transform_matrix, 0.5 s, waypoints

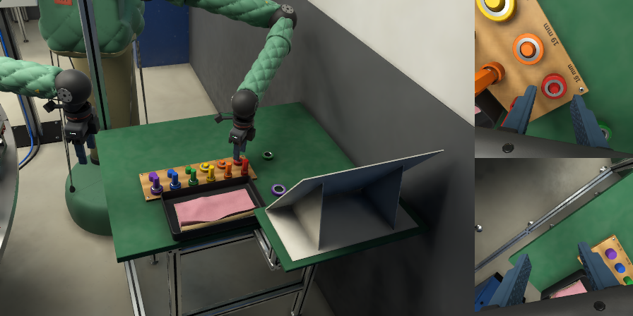R 776 136 1012, 0 0 -100, -99 12 0, 59. L 566 594 842, 0 0 -100, -88 48 0, 43. Base. Camera 1693 437 1771, -76 10 -64, 7 99 7
right matrix: -0.117 -0.993 0.001 0.776 -0.993 0.117 0.004 0.136 -0.004 -0.001 -1.000 1.012; gripper: 0.059
left matrix: -0.480 -0.877 -0.002 0.566 -0.877 0.480 -0.005 0.594 0.005 -0.001 -1.000 0.842; gripper: 0.043
base: 0.000 0.000 0.000

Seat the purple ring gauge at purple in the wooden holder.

right matrix: -0.117 -0.993 0.002 0.776 -0.993 0.117 0.004 0.136 -0.004 -0.001 -1.000 1.012
left matrix: -0.481 -0.877 -0.004 0.566 -0.877 0.481 -0.006 0.594 0.007 0.000 -1.000 0.881
